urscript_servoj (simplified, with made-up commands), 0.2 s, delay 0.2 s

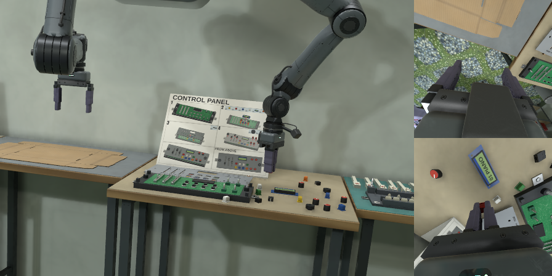R joints 41 63 -99 98 -38 -26 52, 274 -369 68, 0 0 -100, -88 47 0, 11. L joints -29 -5 10 130 5 -100 -16, 253 299 215, 0 0 -100, 0 -100 0, 94. Torso joints 656. Base. Camera -1247 -235 401, 99 5 -16, 7 -99 8
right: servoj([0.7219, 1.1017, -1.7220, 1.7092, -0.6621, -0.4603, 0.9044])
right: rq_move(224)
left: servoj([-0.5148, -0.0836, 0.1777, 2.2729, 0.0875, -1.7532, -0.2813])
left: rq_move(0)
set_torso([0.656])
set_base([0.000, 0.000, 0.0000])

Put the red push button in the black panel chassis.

right: servoj([0.7015, 0.9671, -1.7685, 1.8985, -0.7309, -0.7052, 1.0014])
right: rq_move(254)
left: servoj([-0.5145, -0.0828, 0.1773, 2.2741, 0.0873, -1.7544, -0.2807])
set_base([0.000, 0.000, -0.0003])
